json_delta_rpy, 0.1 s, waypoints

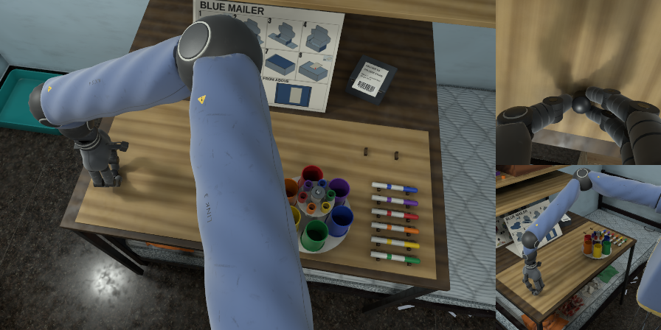R 736 193 815, 0 0 -100, -100 0 0, 17, tips 0 -19 177, 15 20 178, -15 21 178. Base. Camera 268 -207 1797, 44 1 -90, 0 -100 -1

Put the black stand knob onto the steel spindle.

{"arm": {"position": {"x": -0.3, "y": 0.3, "z": 0.0}, "rotation": {"roll": 0.4, "pitch": -0.1, "yaw": 0.0}, "grip": 0.01, "thumb": {"thumb_x": 0.0, "thumb_y": 7.5, "thumb_z": -2.6}, "index": {"index_x": 0.0, "index_y": -5.9, "index_z": -1.9}, "middle": {"middle_x": 0.0, "middle_y": -7.0, "middle_z": -1.9}}}
